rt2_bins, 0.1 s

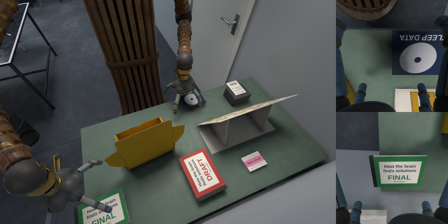R 739 -289 156, 0 2 -100, 57 82 1, 195, tips 0 -133 163, 133 0 164, 0 132 164, -133 0 165. L 295 252 68, 0 0 -100, -80 60 0, 195, tips 0 116 175, 116 0 175, 0 -116 176, -116 0 175. Base. Camera 925 29 849, -57 12 -81, 23 97 -2

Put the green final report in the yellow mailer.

0 141 135 119 128 128 128 0 128 128 128 128 128 128 128 128 128 128 128 128 128 128 128 128 128 128 0 128 128 128 128 128 128 128 128 128 128 128 128 128 128 128
